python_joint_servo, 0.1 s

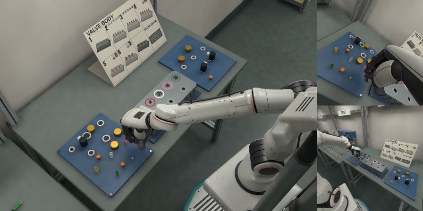R joints -47 -8 120 -45 48 43, 447 334 94, 0 1 -100, 98 20 0, 2, tips 21 55 177, 33 79 178, 9 79 177, -15 60 82, -31 58 74. Torso joints 387. Base. Camera -111 679 1224, 45 -38 -81, -64 -77 0
arm.servo_j([-0.827, -0.142, 2.092, -0.777, 0.834, 0.747])
arm.gripper.move(0.002)
arm.move_thumb(0.021, 0.055, 0.177)
arm.move_index(0.033, 0.079, 0.178)
arm.move_middle(0.009, 0.079, 0.177)
arm.move_ring(-0.015, 0.060, 0.082)
arm.move_little(-0.031, 0.058, 0.074)
torso.move(0.387)
base.move(0.000, 0.000, 0.000)

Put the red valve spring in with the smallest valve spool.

arm.servo_j([-0.701, -0.181, 2.096, -0.683, 0.802, 0.584])
arm.gripper.move(0.000)
arm.move_thumb(0.022, 0.060, 0.175)
arm.move_index(0.033, 0.076, 0.177)
arm.move_middle(0.008, 0.076, 0.176)
